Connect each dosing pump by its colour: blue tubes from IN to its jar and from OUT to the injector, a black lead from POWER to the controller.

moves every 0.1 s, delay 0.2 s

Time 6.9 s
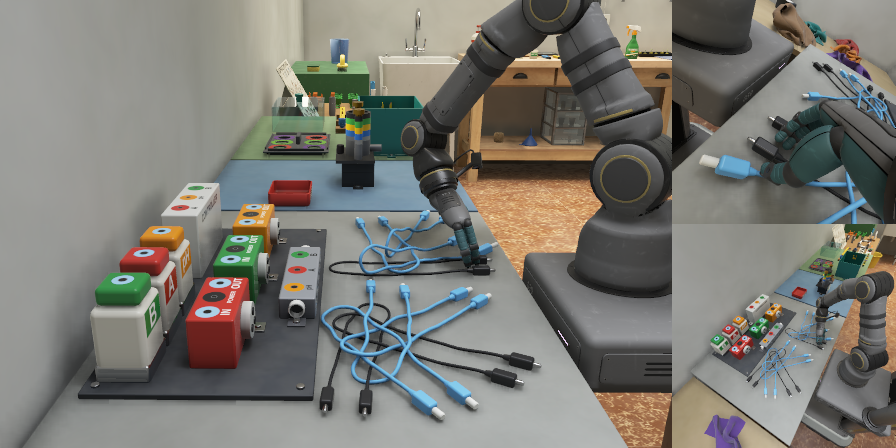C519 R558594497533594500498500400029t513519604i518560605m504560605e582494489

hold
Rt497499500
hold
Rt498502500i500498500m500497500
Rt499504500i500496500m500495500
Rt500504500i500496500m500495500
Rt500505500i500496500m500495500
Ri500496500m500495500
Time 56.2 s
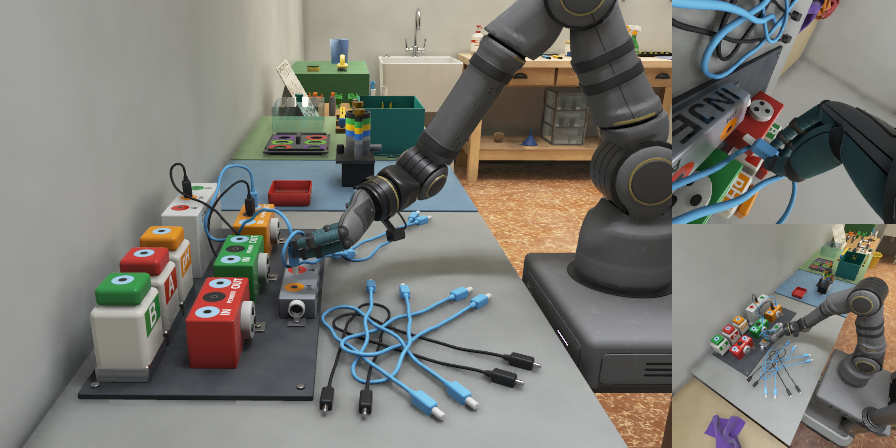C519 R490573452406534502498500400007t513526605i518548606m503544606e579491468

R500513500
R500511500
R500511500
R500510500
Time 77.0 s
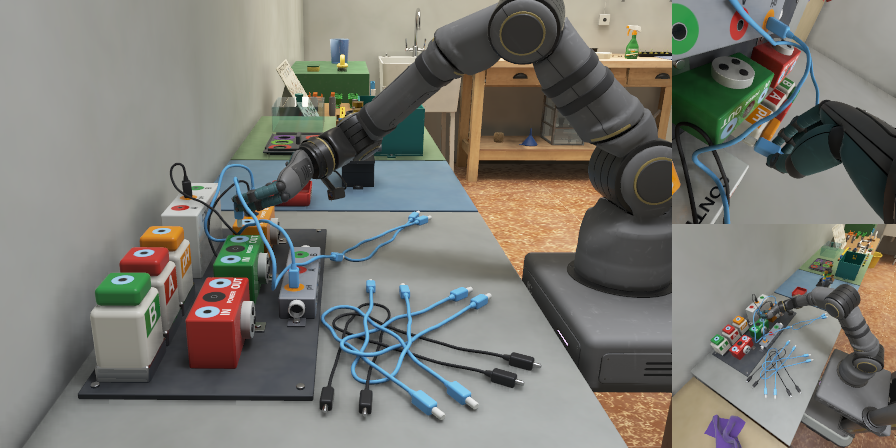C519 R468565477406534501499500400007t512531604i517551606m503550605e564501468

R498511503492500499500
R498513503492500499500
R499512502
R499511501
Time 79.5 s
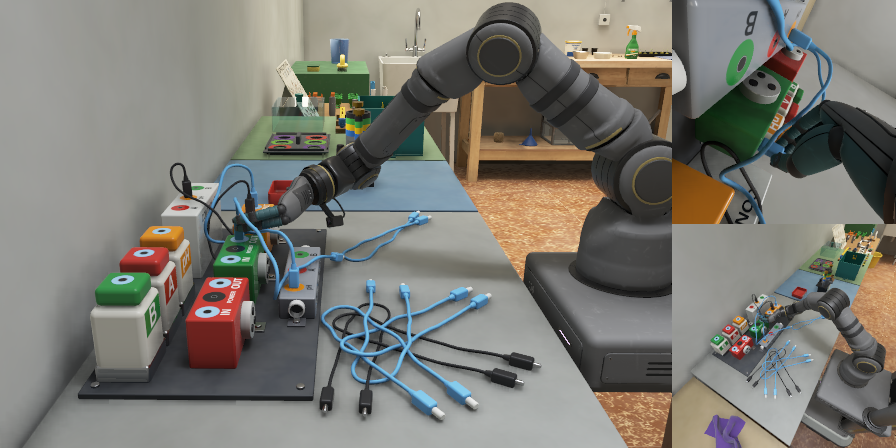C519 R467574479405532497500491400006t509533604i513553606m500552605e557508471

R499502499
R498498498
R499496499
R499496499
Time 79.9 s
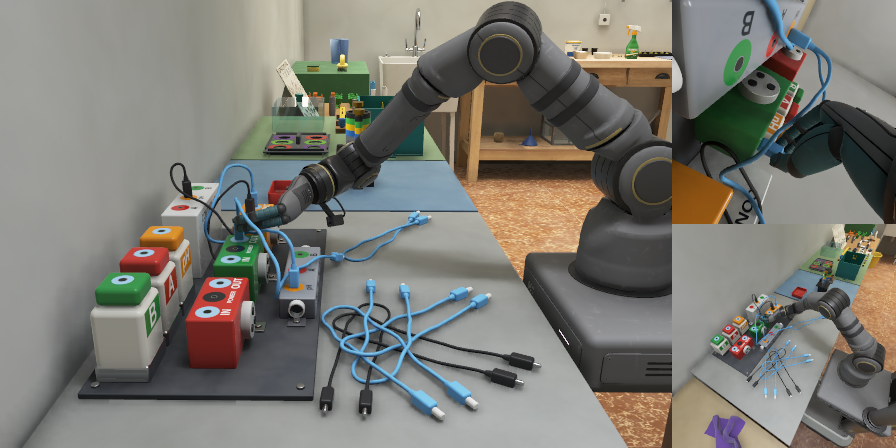C519 R467574478406534498499492400006t510533604i513553605m501551605e558507470

hold
hold
hold
hold
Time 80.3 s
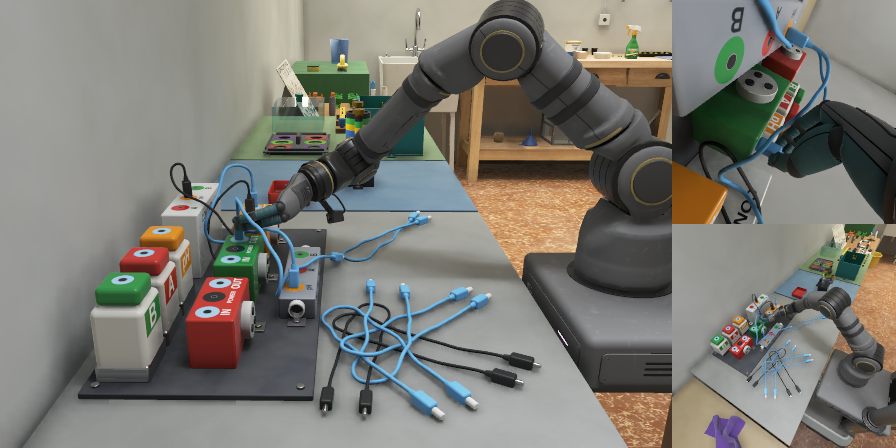C519 R467574478406535498499493400006t511532604i514552605m502550605e559506470

hold
Rt504525488
Rt503518492i503485494m501494497
Rt502503498i503496498m501501499
Rt501492500i503504500m500506500
Rt500491500i501505500m500507500
Rt500491500i501505500m500506500
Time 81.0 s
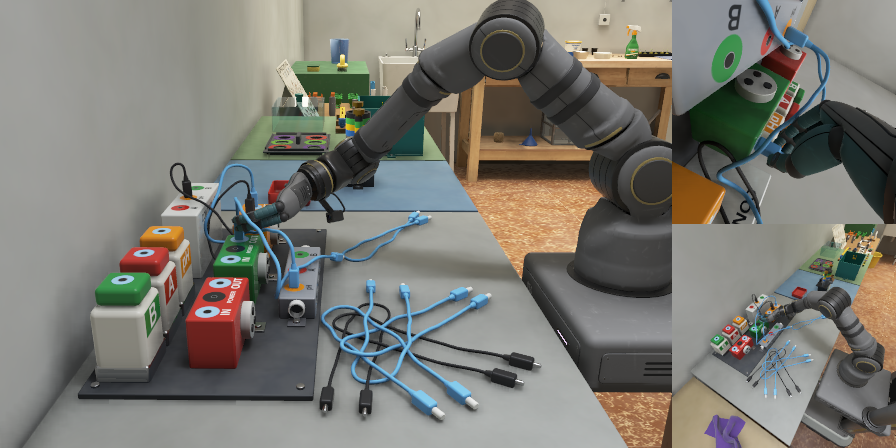C519 R467573478406535498499493400009t513530604i517552605m503551605e559506470

Rt500495500i501504500
Rm500501500
Ri500502500
Rt500501500
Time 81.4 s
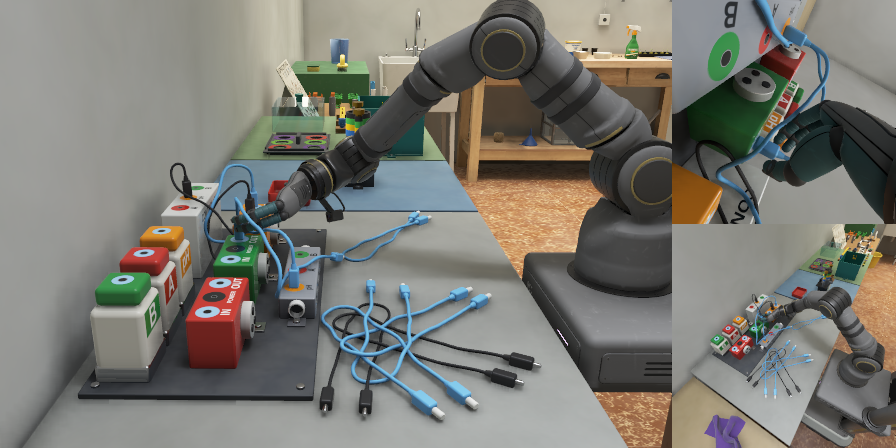C519 R467573478406535498499492400023t513521604i518558605m503557605e559506470

hold
Ri500500501
Ri500499500
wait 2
R505497501t500496500i500503500m500503500
R512494501
R521489501i500503500
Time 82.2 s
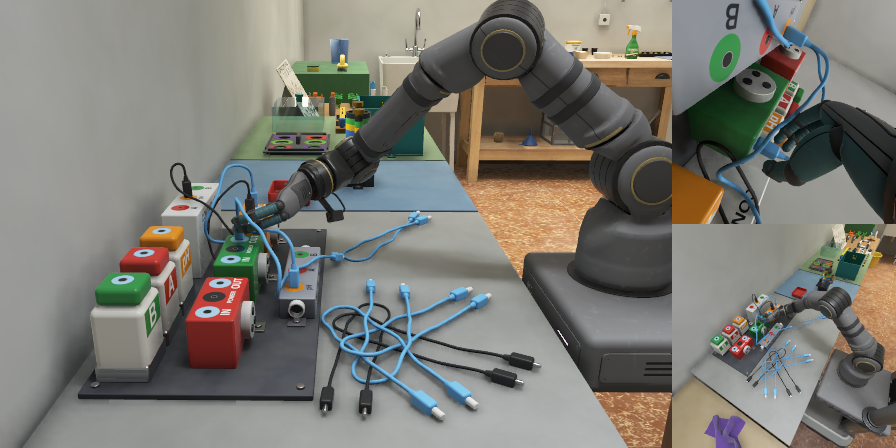C519 R467573478406535498499492400023t513522604i518558605m503558605e559506470

R528485501500498500500i500502500e519482496
R535481504505492497500e522480497
R539479508510485493500i499500500
R542484516517478487500i500499500
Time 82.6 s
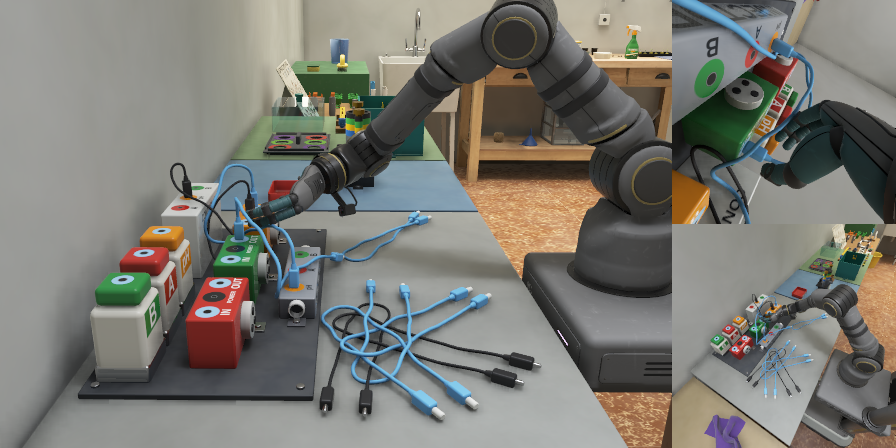C519 R475569478407536497501493400029t513519604i518561605m503560605e564501469

R545491523522475482500
R546500529526474477500
R545506531527475474500
R541512531528477472500
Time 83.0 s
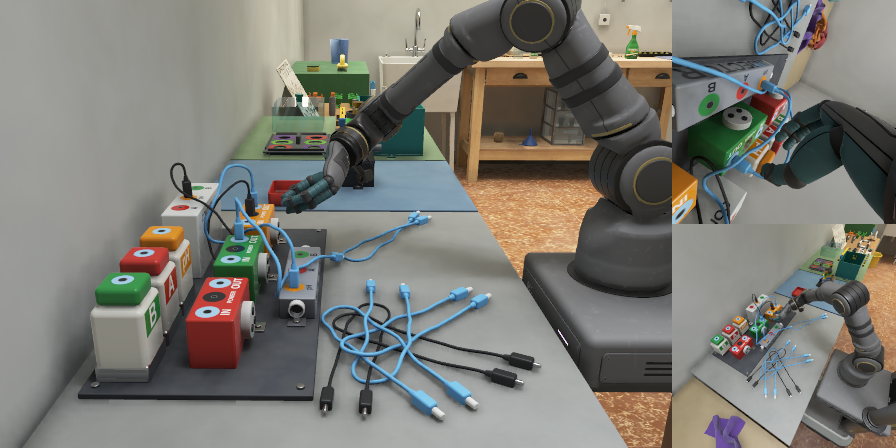C519 R488566483416551484525511404029t513518604i518560605m503560605e569497470

R536515528528478471500
R529518524529478470500
R523519519529478470500
R516520514528476471500
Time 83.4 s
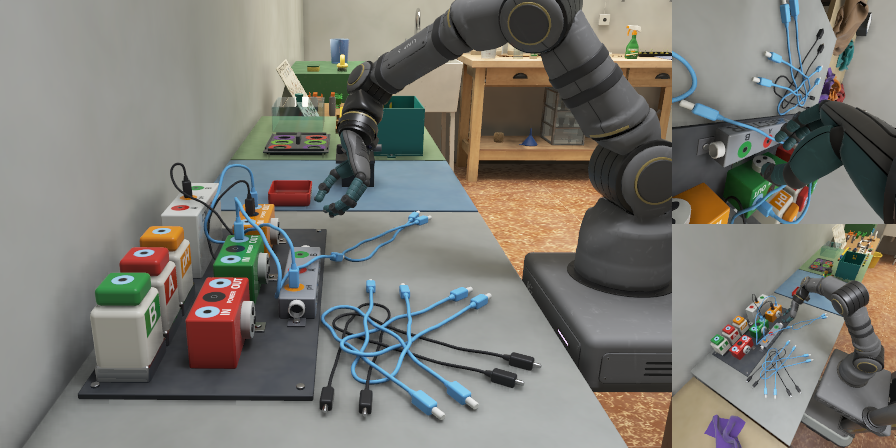C519 R501571492438577485553526419029t513518604i518560605m503560605e567498468

R509520509527476472500
R503523505524478476500
R498524501521483480500
R497519499515489487500
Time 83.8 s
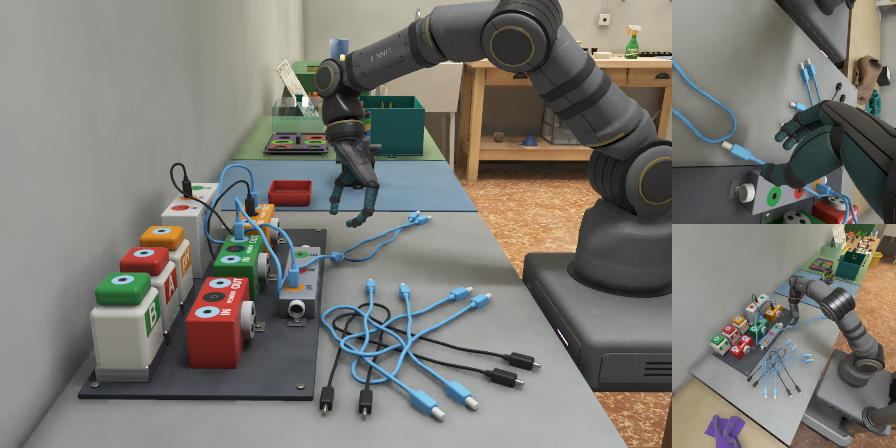C519 R506578496467594498578526443029t513518604i518560605m503560605e560505464

hold
R499505500
hold
hold
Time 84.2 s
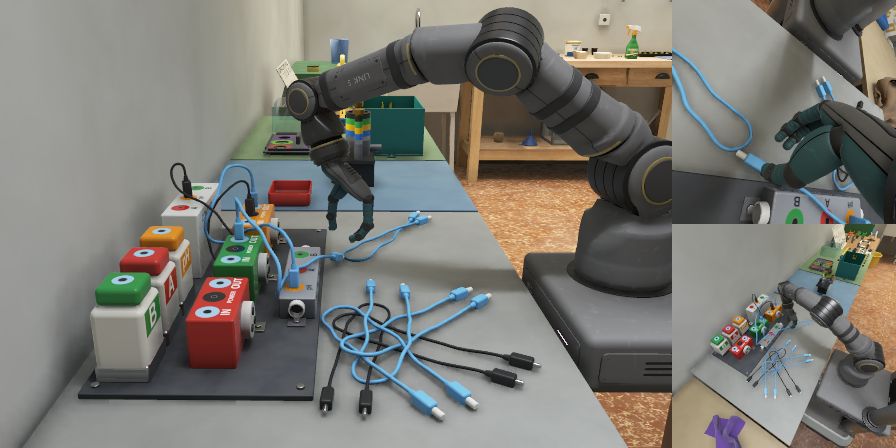C519 R506583496477597507586524455029t513518604i518560605m503560605e556510461

hold
R496508498
R493516497501500500500
R491522495
R491522495
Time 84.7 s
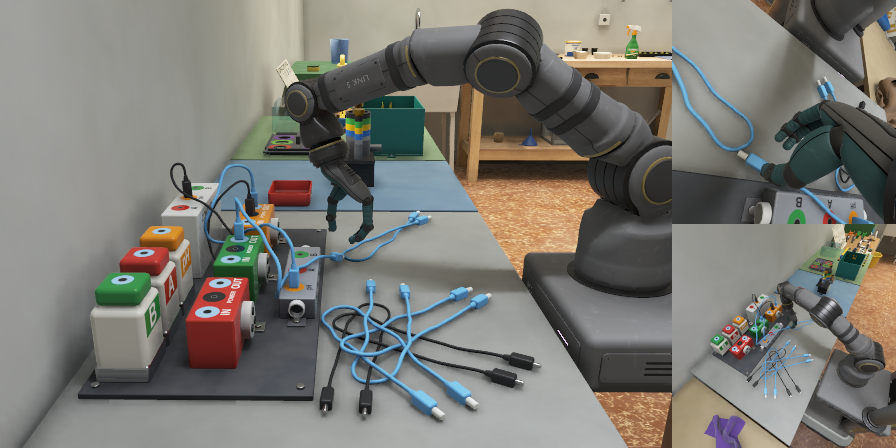C519 R505584495477597508586524455029t513518604i518560605m503560605e555511460

R492518496
R494513497
R497508499
hold
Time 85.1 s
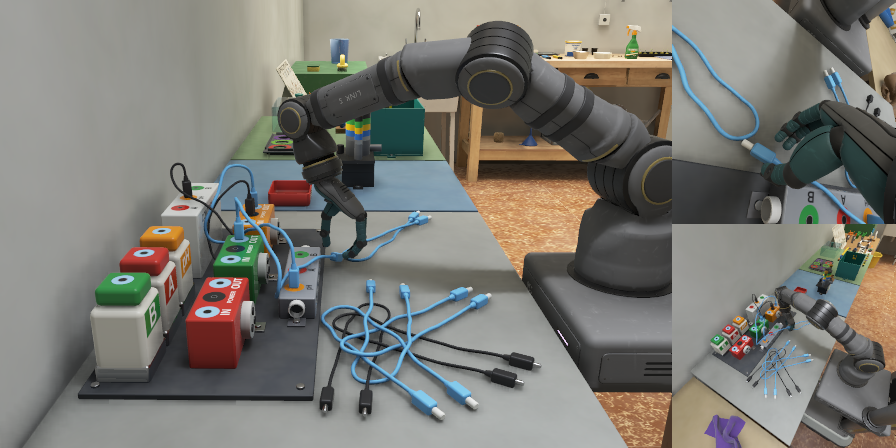C519 R503590494477597509586524455029t513518604i518560605m503560605e552515460

hold
hold
hold
Rt500504500i500495500m500495500
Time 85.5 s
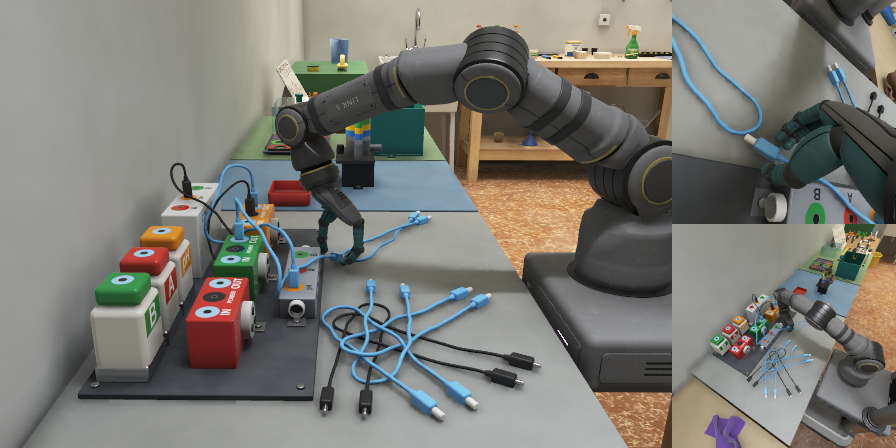C519 R502592494477597509586524455029t513518604i518560605m503560605e552515460

hold
Ri500495500m500495500
Rt500503500i500495500m500495500
Rt500503500i500495500m500495500
Ri500495500m500495500
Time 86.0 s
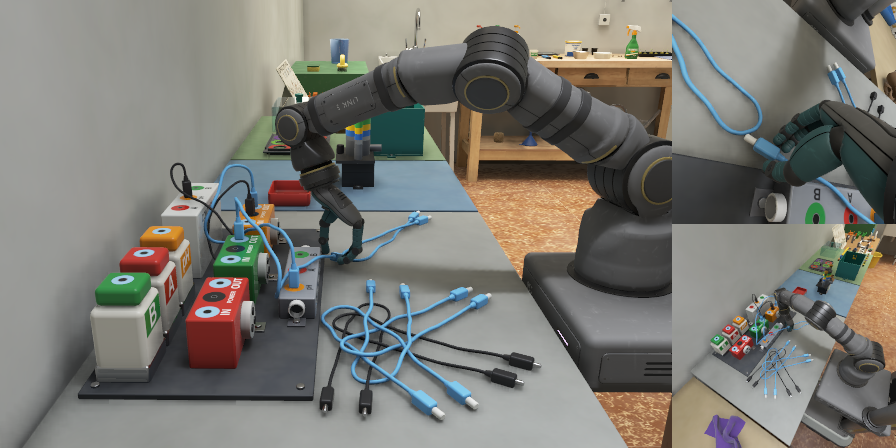C519 R502592494477597509586524455019t513522604i518554605m503555605e552515460

Rt500503500i500495500m500495500
Rt500503500i500495500m500495500
Rt500504500i500494500m500495500
Rt500499500i500500499m500495500
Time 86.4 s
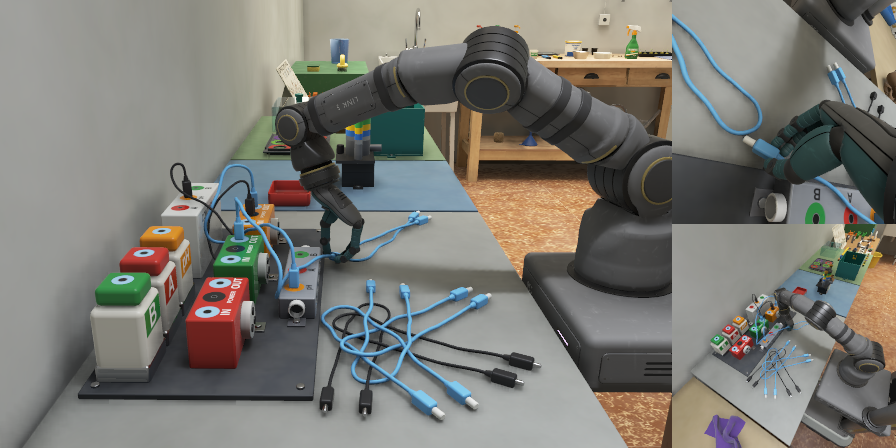C519 R502592494477597509586524455011t513525604i518549606m503549605e552515460

Rm500495500
Rt500506498i499494498m500499499
Rt501514496i499490497m501499498
Rt501517495i499488496m501497497
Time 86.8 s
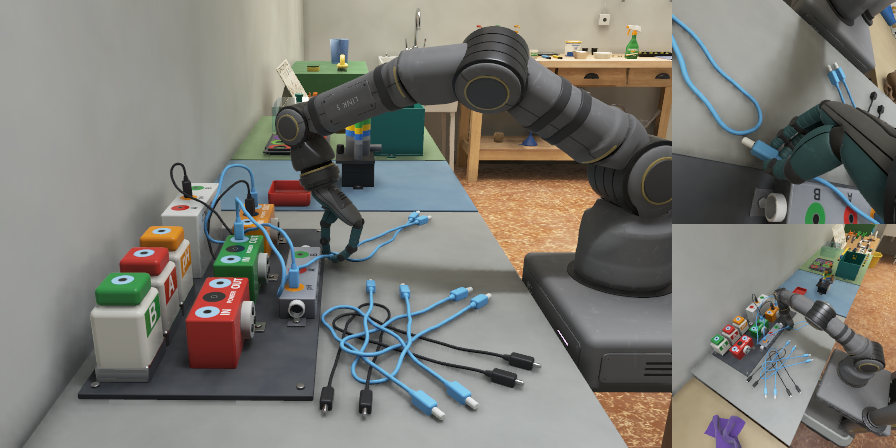C519 R502592494477597509586524455010t513524604i518548605m503545606e552515460

R500494500
R500484501
R501469501
R502453502
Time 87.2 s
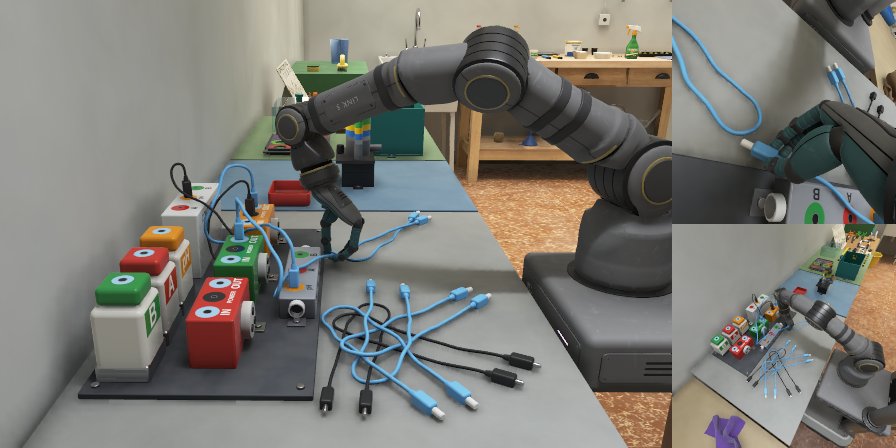C519 R502590494477597509586524455008t512526604i518547605m504546605e552515460

R502438501499501501500
R502427501496504504500
R501424500491508510500
R500427499485514516500
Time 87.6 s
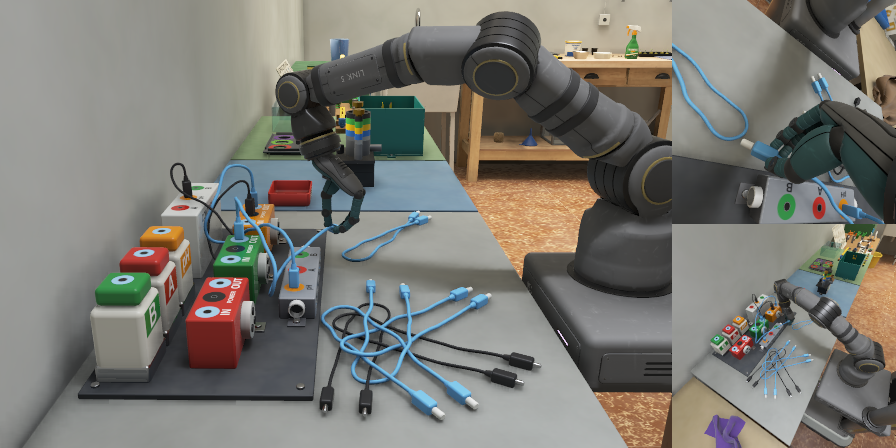C519 R502574494476597508585525454008t512526604i518547605m504546605e556509461

R497438495480519522500
R493454492478522525500
R490473489477523527500
R487490486476524527500
